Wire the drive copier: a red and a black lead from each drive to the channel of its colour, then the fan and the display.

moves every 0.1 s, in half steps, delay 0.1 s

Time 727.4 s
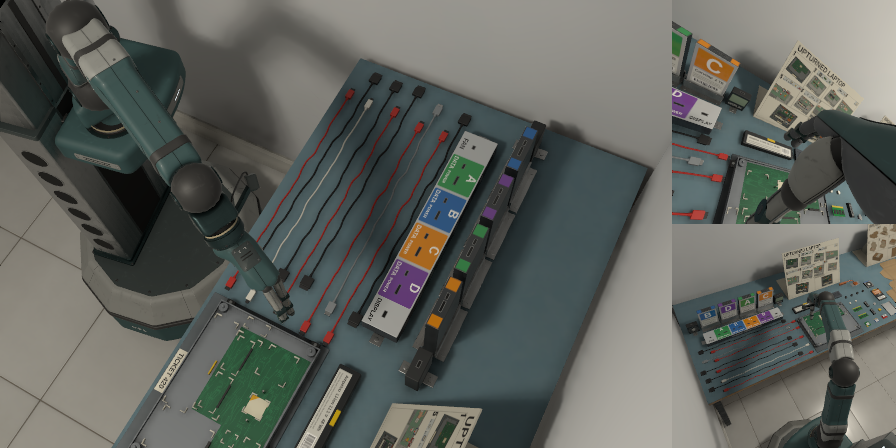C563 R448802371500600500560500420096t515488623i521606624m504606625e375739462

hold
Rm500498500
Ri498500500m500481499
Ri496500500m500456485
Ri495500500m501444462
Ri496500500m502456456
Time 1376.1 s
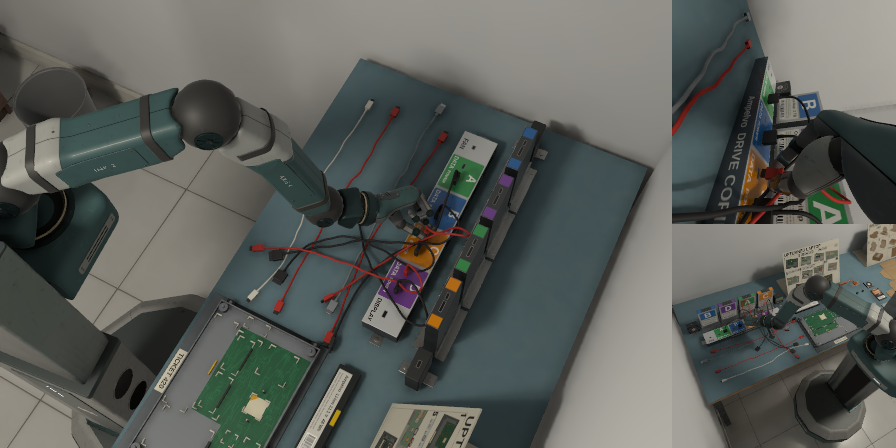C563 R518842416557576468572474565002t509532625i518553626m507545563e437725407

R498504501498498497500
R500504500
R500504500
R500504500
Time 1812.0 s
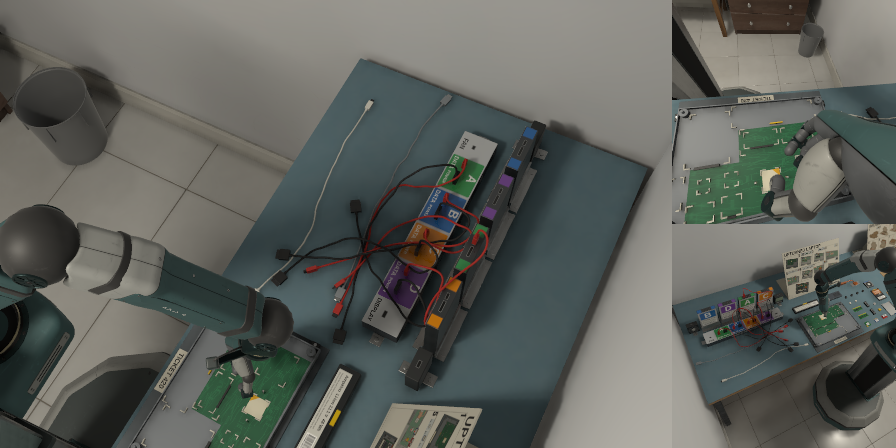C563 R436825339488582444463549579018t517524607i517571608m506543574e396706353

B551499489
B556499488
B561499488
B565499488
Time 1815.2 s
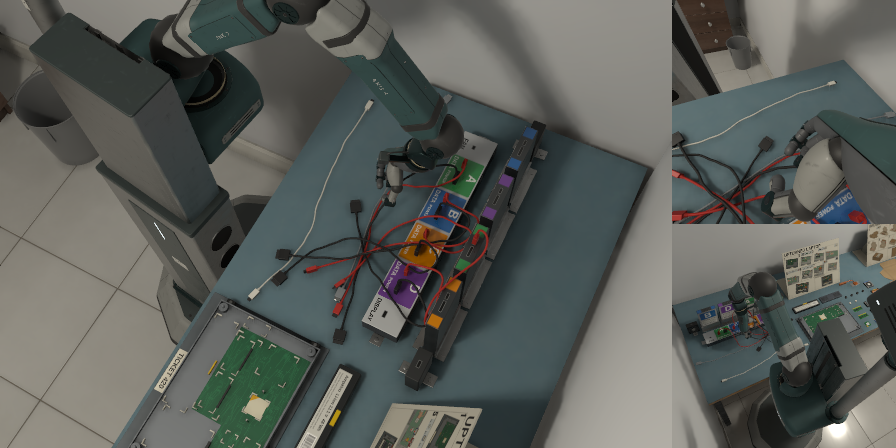C563 R493832425462582457481539590018t517524607i517571608m506543574e471713444

R416540452520516522500
R412538453522516521500
R410536462523516519500
R410534470523516516500
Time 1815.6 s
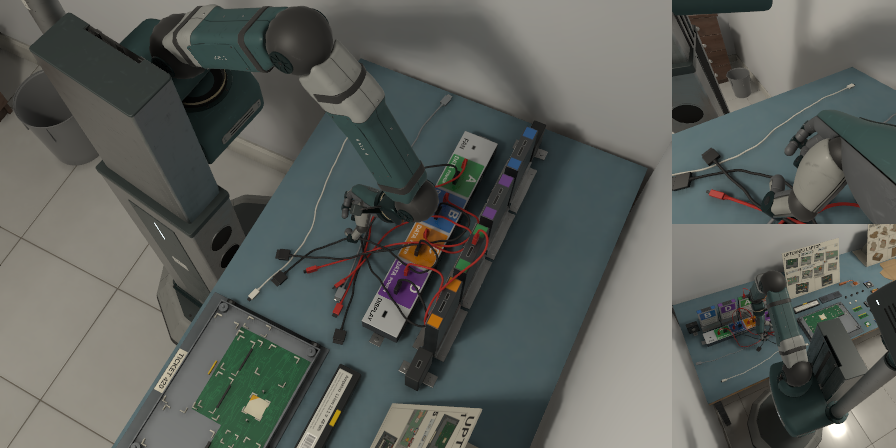C563 R474841414446580475487521597018t517524607i517571608m506543574e468723428

R417532477523516513500
R429526485522514512500
R443520490517512508500
R469512498510506504500
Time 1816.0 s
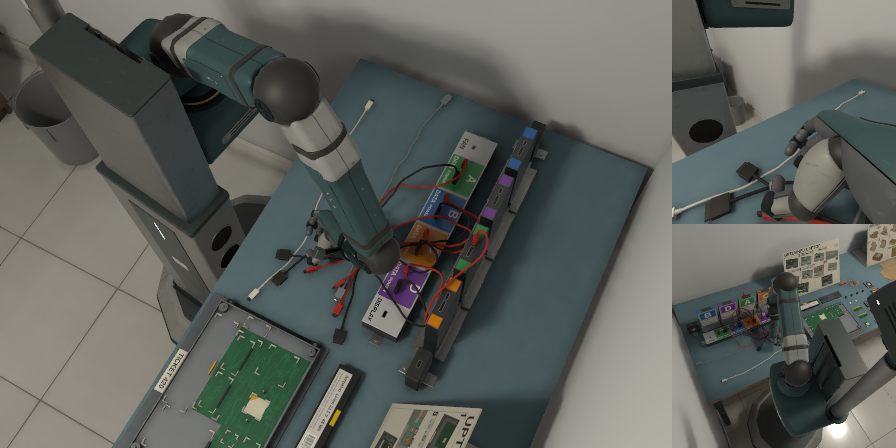C563 R456847410437578496497503600018t517524607i517571608m506543574e463731415

R490504502
hold
hold
R486526500499510510500
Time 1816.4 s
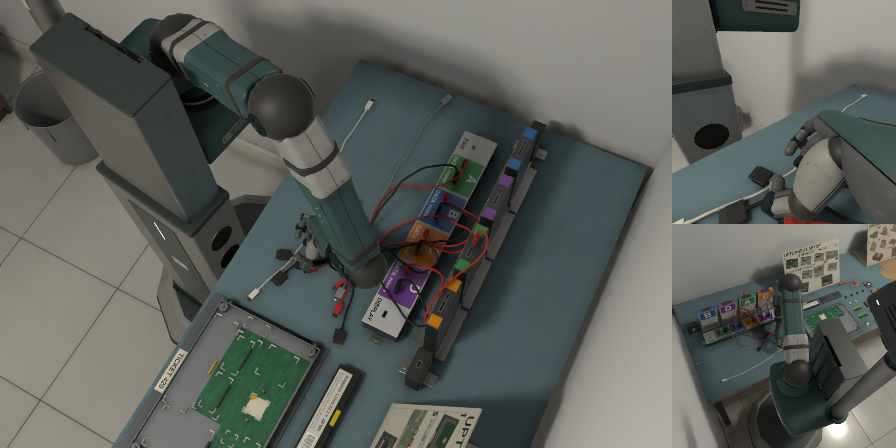C563 R454848411436577499499500600018t517524607i517571608m506543574e462732414

R470550499501520517500
R465550500500516511500
R469538501500510500500
R480520503
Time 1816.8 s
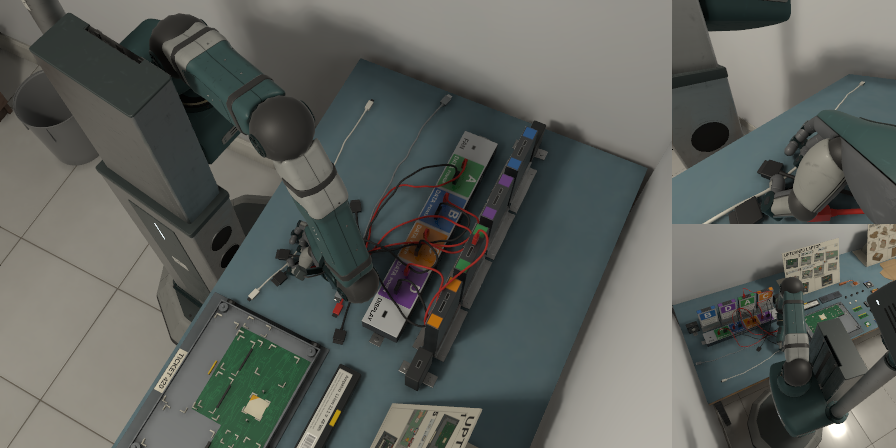C563 R448856411431572506509500600018t517524607i517571608m506543574e460741408

hold
Ri501495500
hold
Ri501495500
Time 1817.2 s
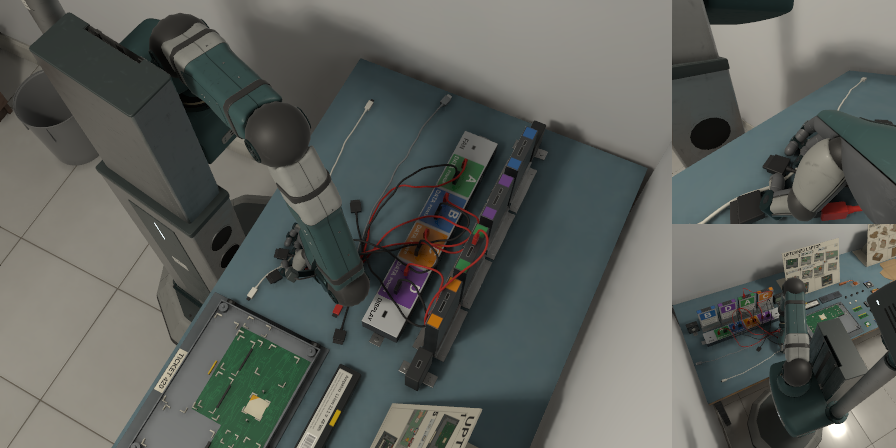C563 R446858411431573506510501599016t518524606i517568608m506543574e460741408

Ri500495500
Ri500495500m500500501
Ri501495500
Ri501497500
